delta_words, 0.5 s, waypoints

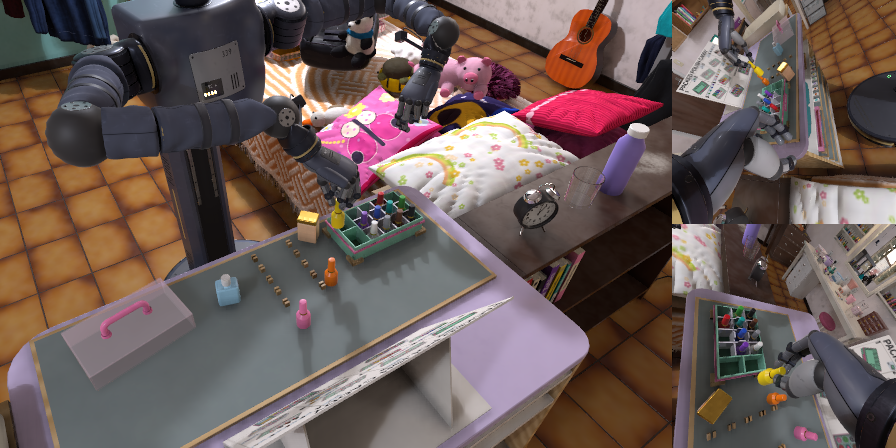R 21 658 773, 2 100 0, 100 -2 -9, 6, tips 16 36 124, 24 58 125, 6 56 126, -10 43 56, -22 42 51. L 197 670 1093, 1 100 0, 54 -1 84, 24, tips 15 -27 124, 24 -66 125, 6 -66 125, -10 -40 66, -21 -39 60. Base. Camera 831, 2 68 73, 100 -3 0

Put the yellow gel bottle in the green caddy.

R right 40 down 22 away 89 tipaway 0 close 6t501510497i499495498m500495498r500500500l501499501 L open 1t500500500i500500500m500500500l500500500 B500500500
